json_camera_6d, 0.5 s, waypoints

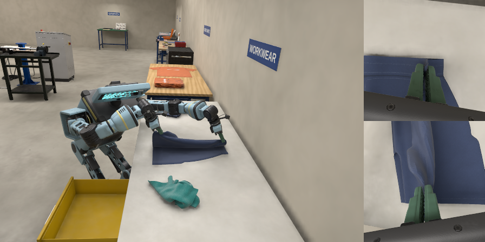R -125 63 1501, 35 65 68, 20 66 -73, 4. L 264 123 1626, 42 85 32, -9 39 -92, 6. Base. Camera 1614, 5 -92 -39
{"right": {"position": [-0.125, 0.063, 1.501], "rotation": [0.916, -0.389, -0.098, 0.201, 0.657, -0.727], "gripper": 0.004}, "left": {"position": [0.264, 0.123, 1.626], "rotation": [0.903, -0.355, -0.240, -0.091, 0.390, -0.916], "gripper": 0.006}, "base": [0.000, 0.000, 0.000]}

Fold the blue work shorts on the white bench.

{"right": {"position": [-0.127, 0.138, 1.481], "rotation": [0.932, -0.315, -0.182, 0.079, 0.663, -0.744], "gripper": 0.000}, "left": {"position": [0.263, 0.141, 1.626], "rotation": [0.897, -0.373, -0.239, -0.082, 0.392, -0.916], "gripper": 0.007}, "base": [0.000, 0.000, 0.000]}
